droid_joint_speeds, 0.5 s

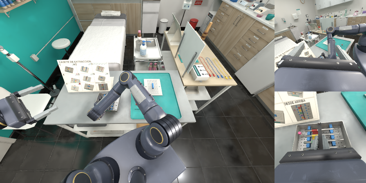R joints 0 90 41 93 51 -99 138, 523 -32 49, 64 -47 -61, -59 -80 0, 13. L joints 10 8 -15 110 63 85 40, 413 175 436, 25 -96 -16, -94 -20 -27, 110. Torso joints 583. Base. Head -32 55. Camera 34 -36 786, 49 -30 -82, -52 -85 0

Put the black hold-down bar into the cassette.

[-0.01, 0.03, -0.01, -0.03, 0.00, 0.00, 0.01, 0.74, 0.00, 0.00, 0.00, 0.00, 0.00, 0.00, 0.00, 0.00, 0.000, 0.000, 0.000, 0.000, 0.00, 0.00]
